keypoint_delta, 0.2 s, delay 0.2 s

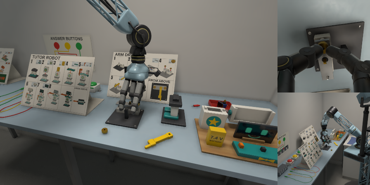R -5 281 551, -1 100 -3, -41 -3 -91, 4, tips 0 -13 173, 30 106 172, 0 14 176, -30 95 176. Base. Camera 369, 0 41 91, 100 0 0

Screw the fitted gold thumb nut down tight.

R493465497502502531502499467t500483503i500514490m500514502r500527483
